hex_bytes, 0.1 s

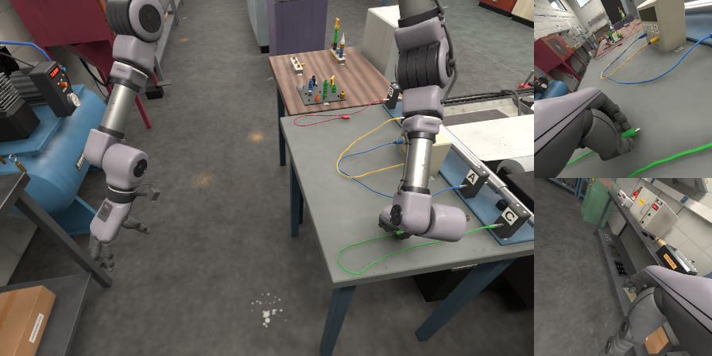R -388 599 382, 0 100 0, -57 0 -82, 96, tips 15 -12 123, 26 105 124, 5 106 125, -16 106 122, -40 102 103. L 326 687 460, 10 99 4, 32 0 -95, 15, tips 15 -31 124, 21 -57 126, 5 -64 124, -11 -40 66, -27 -38 59. Base. Camera 702, -4 70 71, 100 6 0

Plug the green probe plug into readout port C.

800800800800800800000800800800800800800800800800800800800800800800800800800800800800DDD80081B8018097EC80B800815801800800800800800800800800800
